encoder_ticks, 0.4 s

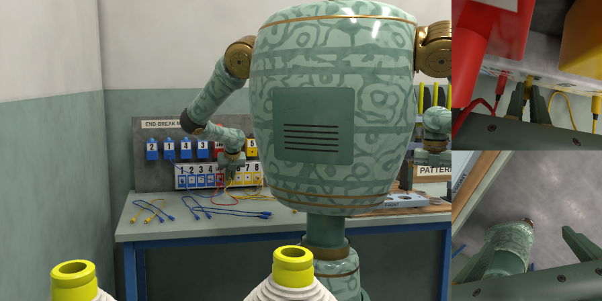R joints 37 50 -57 115 89 -110 90, 361 -242 133, 0 0 -100, 0 -100 0, 110. L joints 21 50 -31 76 46 -63 71, 491 519 69, 42 29 -86, 57 -82 0, 11. Torso joints 414. Base. Camera -1039 -239 470, 88 45 -17, 45 -89 -1
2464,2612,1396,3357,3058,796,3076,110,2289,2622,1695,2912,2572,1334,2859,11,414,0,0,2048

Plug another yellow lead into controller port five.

2464,2612,1396,3356,3059,795,3076,110,2279,2627,1697,2928,2563,1335,2866,21,414,0,0,2048
